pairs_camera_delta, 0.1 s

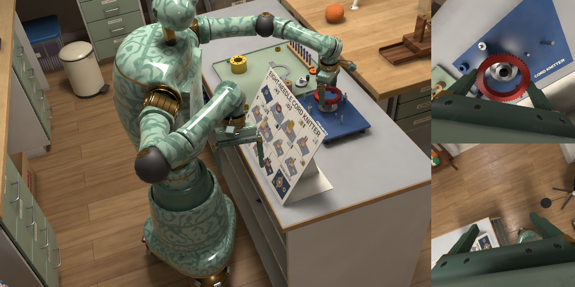R 72 66 1332, 16 94 31, -98 17 -3, 110. L 438 -194 1807, 12 73 67, -53 62 -58, 103. Base. Camera 1241, -12 -73 -68

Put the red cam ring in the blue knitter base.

R: position x=+0 y=+0 z=+0 | L: position x=+1 y=+7 z=+6 grip=-8 | base forward=+0 left=+0 turn_left=+0.0
